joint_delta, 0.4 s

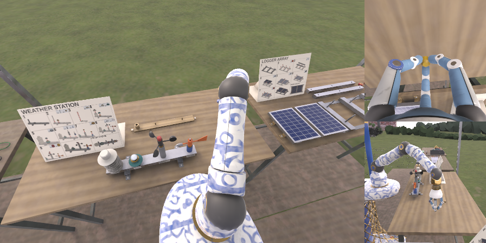R joints 21 55 -22 70 21 58 -5, 551 -316 73, 1 0 -100, 77 -64 1, 15, tips 0 -15 146, 14 8 146, -13 9 147. Torso joints 587. Base. Head -14 50. Camera 15 132 756, 62 -16 -77, -25 -97 0

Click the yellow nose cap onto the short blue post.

R409345476700475462468486t500513494i485492491m516489490 B500500500 E501500
